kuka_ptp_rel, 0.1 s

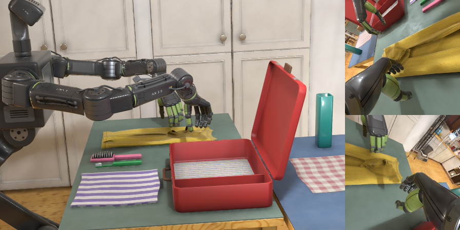R joints 83 30 -74 60 97 -65 -30, 638 -145 90, 0 1 -100, 57 82 0, 36, tips 15 21 124, 21 72 125, 4 73 125, -13 72 122, -28 75 109. L joints 75 34 -71 86 81 -71 -17, 544 107 45, 0 17 -99, -43 89 15, 70, tips 15 -4 124, 21 -89 125, 4 -89 125, -13 -90 121, -28 -92 108. Torso joints 279. Base. Camera 514 -2010 672, 2 96 -28, 100 -4 -5

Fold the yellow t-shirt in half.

L: PTP_REL {A1 0.05, A2 0.55, A3 0.54, A4 0.15, A5 0.50, A6 0.08, A7 -0.01}
L: GRIP(70.1)
